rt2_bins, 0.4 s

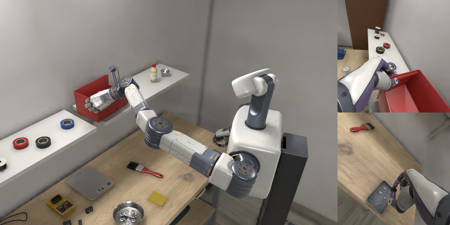R 206 -503 94, 3 -1 -100, 98 -17 3, 6, tips 17 32 107, 18 61 108, 6 45 62, -10 43 56, -22 42 50. L 800 -69 513, 73 -34 -59, -39 -92 6, 0, tips 16 -39 124, 21 -51 125, 5 -51 125, -12 -50 121, -27 -48 108. Base. Camera 94 1124 1327, 22 -82 -54, -96 -29 5

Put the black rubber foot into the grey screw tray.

0 126 126 111 129 128 147 255 128 128 128 128 128 128 128 128 128 128 128 128 128 128 128 128 128 128 128 128 128 255 128 128 128 128 128 128 128 128 128 128 128 128 128 128 128 128 128 128
